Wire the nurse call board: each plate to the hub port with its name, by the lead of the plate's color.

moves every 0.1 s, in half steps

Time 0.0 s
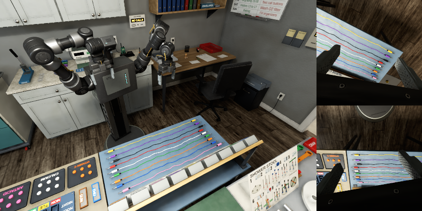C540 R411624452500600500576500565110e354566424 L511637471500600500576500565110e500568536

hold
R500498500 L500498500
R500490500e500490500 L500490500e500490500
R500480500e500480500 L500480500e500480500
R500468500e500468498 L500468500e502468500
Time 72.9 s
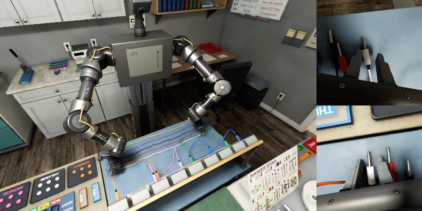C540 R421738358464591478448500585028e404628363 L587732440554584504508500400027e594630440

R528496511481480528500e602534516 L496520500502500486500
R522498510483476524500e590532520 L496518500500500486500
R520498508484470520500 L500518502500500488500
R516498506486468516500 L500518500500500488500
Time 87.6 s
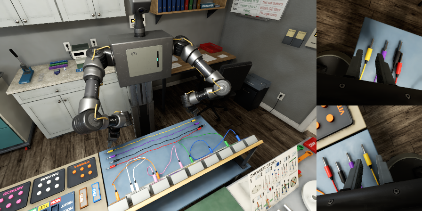C540 R410720400459590489474499596027e419624362 L571720476536590522552500415027e594629439

hold
hold
hold
R498500502
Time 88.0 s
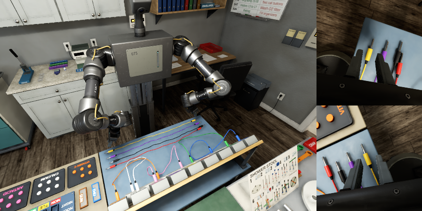C540 R410720400459591489474499596027e419624361 L571720477536590522552500415027e594629439

hold
hold
R500500500
hold
hold
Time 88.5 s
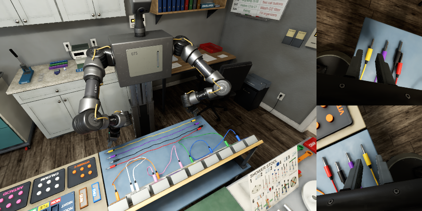C540 R410720401459591489474499596027e419624362 L571720477536590522552500415027e594629439

R500510498498500504500 L500510498502498496500
R500526494496500510500 L500526498506496490500
R502546490494500518500 L502546496510496484500
R502560486495500524500 L502560496514494480500
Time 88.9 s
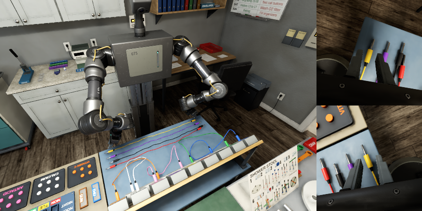C540 R410726399451586487474500596027e423628364 L571726476543586527554500416027e590633438

R500562488495500524500 L504560496514494480500
R498554492492500522500 L502552498512496482500
R498540496494500518500e543538535 L500540500510498484500
R500528500496500514500 L500530502508500488500
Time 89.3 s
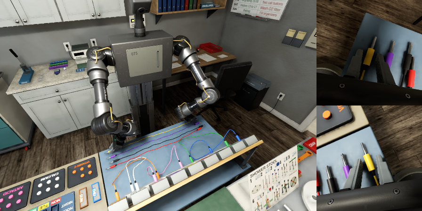C540 R410736398439578484474499597027e432638372 L572736476552578535556500417027e579642437

R500514500 L500516502
R500506500 L502506500502500498500
hold
hold
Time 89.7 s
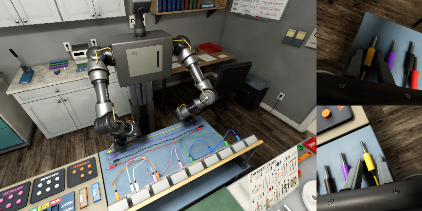C540 R410737398438577484474499597027e434640374 L572737476553577536556500417027e577644437

R500500500500500500473 L498500500500500500473
hold
hold
hold
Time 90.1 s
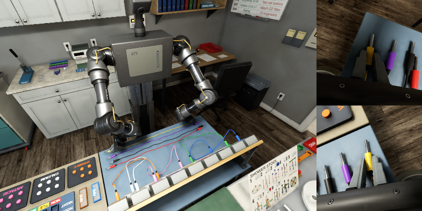C540 R410737398438577484474499597013e434640374 L572737476553577536556500417013e577644437

hold
R500490502502496496500 L500490498500504504500
R504476502506492492500 L496476498500508510500e518476490
R510462502510486484500 L496466494500512520500e536460489
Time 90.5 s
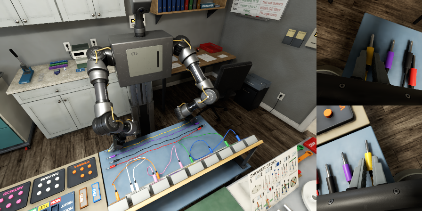C540 R411734398441579483470498596013e433638372 L571735475551579535553503415013e578642436

R520456500515482476500 L494468492503518528500
R528454497517478472500 L494470488503520534500
R536456493517478470500 L490472484501520534500
R542458493517478470500 L490472478499520534500
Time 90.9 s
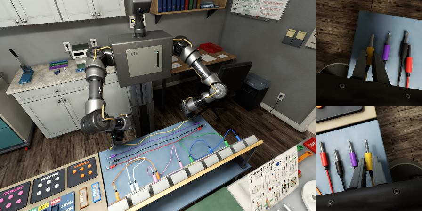C540 R416726397460590486456495590013e426628364 L570729473537588530540514409013e589633437

R546458493517478470500 L487474474499520536500
R550456491515478468500e417452476 L487472470497522536500e579452554
R554456491513478466500e402462484 L487472468495520536500e580460572
R556454491511478466500e390474494 L487470466493520534500e576466582
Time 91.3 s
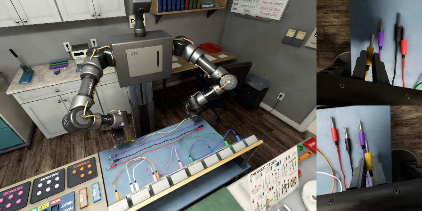C540 R426717396482598491442497582013e411618359 L567723467519595523523519404013e603623446

R560454491511478466500e400472500 L487470464493520534500e566464579
R562456491509478466500 L485470462491522534500e556462569
R570456488507478464500 L485470458489522534500e547458561
R576456490505478464500 L485468454487522532500
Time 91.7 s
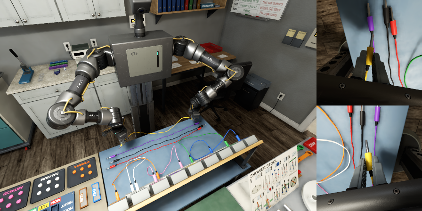C540 R441707393509600497430509571013e392611359 L564716458497599515502515401013e616614462

R582454492503476466500 L483466450483522530500
R586456496499476466500 L481464450481522528500
R594456498497474466500 L481462446479524526500
R602460500493474468500 L481464440476524523500
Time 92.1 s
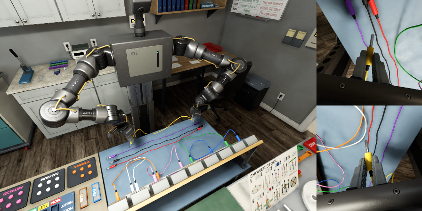C540 R459699393531595499423526558013e389611359 L561709447481598502485499401013e621608470

R610462500489474468500e526508495 L481464434474524519500
R614464500485474472500 L478466430472524515500
R618464499483472474500 L478468426470526509500
R620464495482472478500 L478474426470526503500
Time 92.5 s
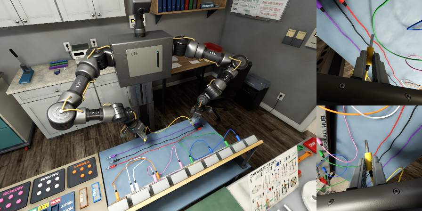C540 R479693393546589497420543542013e397612358 L557704435474596489471482406013e621607471

R620464487480472482500 L478476422468526497500e493494476
R617464475478472486500 L478482420470526493500
R613466464478472488500 L480488418472528491500
R609470452478474490500e570476492 L484496416474528487500
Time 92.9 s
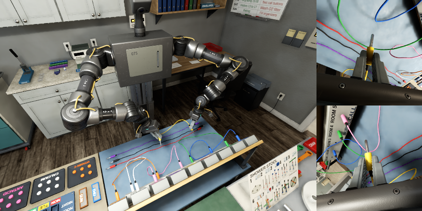C540 R502686388554584494418555519013e412611356 L553701419476594475453466418013e619606465

R601472440478476492500 L492500412474526485500
R597474430480478496500 L500508410476526483500
R590482424482478498500 L512518408476528483500
R586494418484480498500 L524530403480526482500e477514462
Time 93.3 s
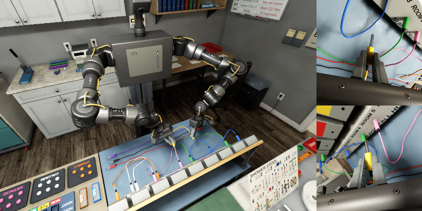C540 R521682374558581492418558499013e424606356 L554703401481591464435461435013e615609457

R574512412488484498500 L536540403482522482500e475518465
R556522419492490498500 L536540415488516486500e477514466
R537524433 L531534435
R517518460 L519518464
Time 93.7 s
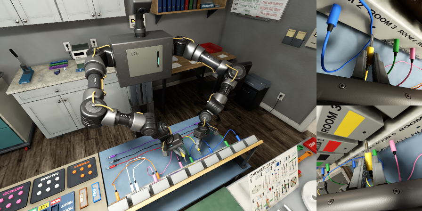C540 R532686359559580492419558491013e432606357 L561710386484590460427462444013e611612450

R506508484498500500500 L508506486
hold
hold
hold
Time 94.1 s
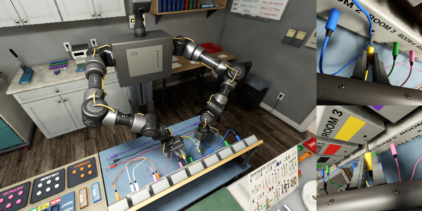C540 R532686359559580491419558490013e433607358 L561711385484590460427462444013e610613450

hold
L498500496
L496498494
L496498490
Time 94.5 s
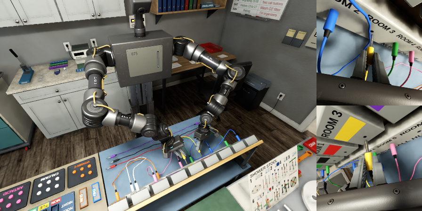C540 R532686358559580491419558490013e433607358 L561711384484590460427462444013e610613449

L500498492
L504502496
L506504502
L512508510
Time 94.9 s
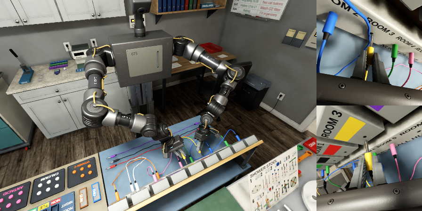C540 R532686358559580491419558490013e433607358 L562711384484590460427462444013e610613449

L516510516
L520514518
L520514518
L518514518500502502500
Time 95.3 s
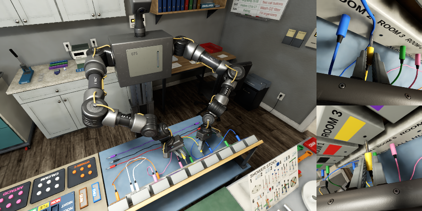C540 R532686358559580491419558490013e433607358 L565714387484590460427462444013e611614452

L518512518
L514508514500500500500
L502500508
L486488500
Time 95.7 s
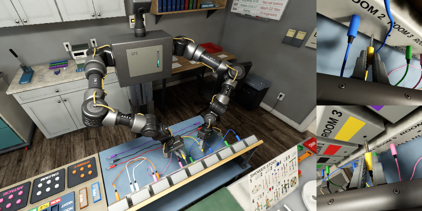C540 R532686358559580491419558490013e433607358 L567715390483590460427461444013e613614455

L474480493
L468476485
L470480481
L480488486
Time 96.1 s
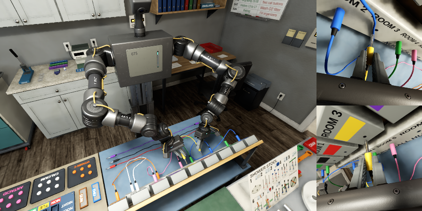C540 R532686358559580491419558490013e433607358 L561711387484590460427462444013e611613452

hold
hold
hold
hold
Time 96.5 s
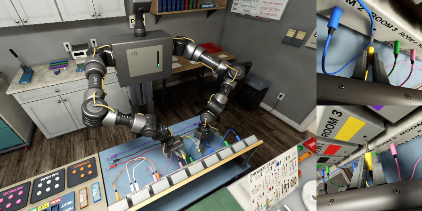C540 R532686358559580491419558490013e433607358 L561711386483590460427461444013e611613451

L498484508
L498464518
L507434524e524452517
L519414528
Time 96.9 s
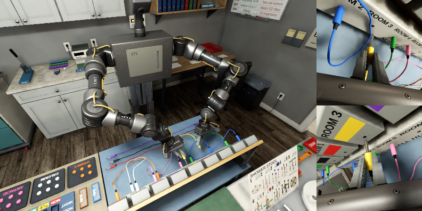C540 R532686358559580491419558490013e433607358 L562702390484590459427461444013e613609453

L540400519
L560400509
L580406498
L592418496
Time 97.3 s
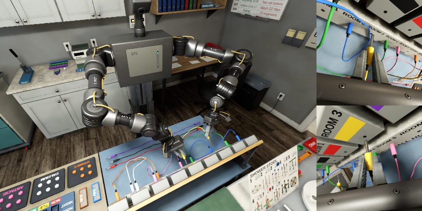C540 R532686358559580491419558490013e433607358 L574683391483590460427461444013e620595462

L602436496e523450554
L610452500e519460552
L610472506
L604490510
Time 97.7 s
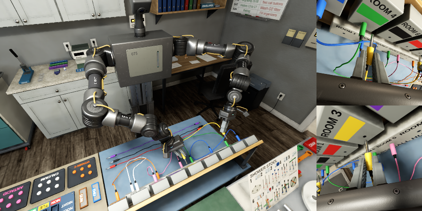C540 R532686358559580491419558490013e433607358 L595675392483590460427461444013e624588472

L586508514
L560524519
L529542523
L505556526
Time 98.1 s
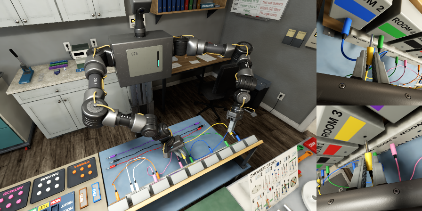C540 R532686358559580491419558490013e433607358 L605680396483590460427461444013e626589478

L489566528
L485570528500500500500
L485570530
L487564528e498524504
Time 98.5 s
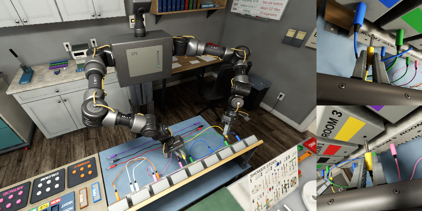C540 R532686358559580491419558490013e433607358 L604693400484590459426462444013e625596480

L483542530
L475518537
L461494555
L452476571
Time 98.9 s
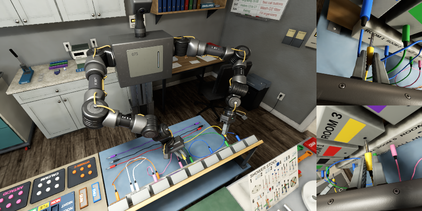C540 R532687358559581491419558490013e433607358 L603693404487589457425462445013e626596483

L438456577
L424444576
L403440562
R488490510 L389444536
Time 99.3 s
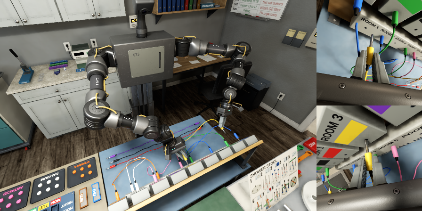C540 R534688357558581492419557491013e433607358 L598683408489588454425463445013e627592492

L370472509
L478482514500498500500
hold
L476486519
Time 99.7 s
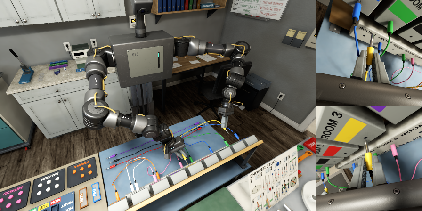C540 R533687358559581491419558490013e433607358 L600682407494587451424464446013e627592492

R490494504 L470492519504502506500
hold
hold
hold
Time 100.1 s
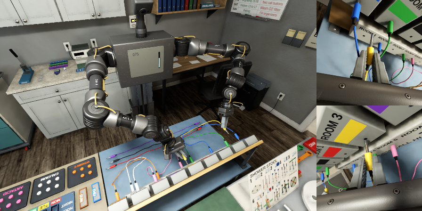C540 R533687357558581492419558490013e433607358 L600682406494587451424464446013e627592492

hold
hold
L472492519
hold
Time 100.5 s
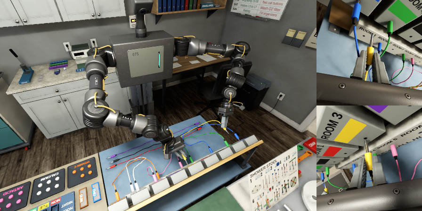C540 R533687358558581491419558490013e433607358 L600682406494587451424464446013e627592492

R492494506 L472490521
hold
L472492521
hold
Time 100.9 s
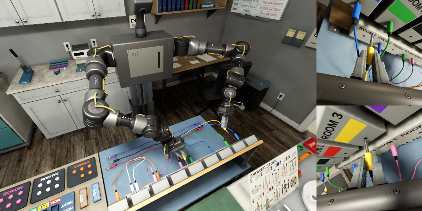C540 R533687358558581491419558490013e433607358 L600682406494587451424464446013e627592492

hold
hold
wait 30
L480492510
L488492500
